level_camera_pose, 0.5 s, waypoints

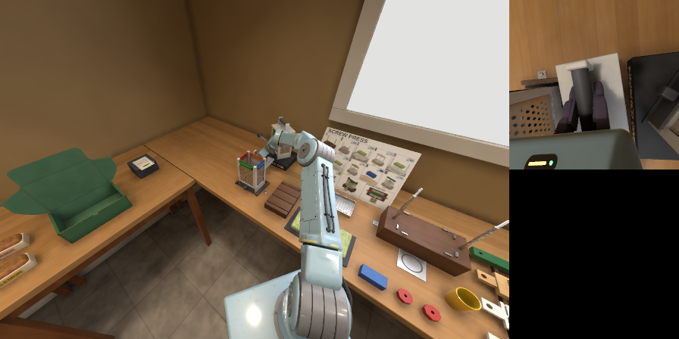R 35 607 825, -51 80 32, 54 0 84, 19. Base. Head -17 41. Camera 706, 0 66 75, 100 0 0
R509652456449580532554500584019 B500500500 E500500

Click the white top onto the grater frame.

R511618443451580535557500582000
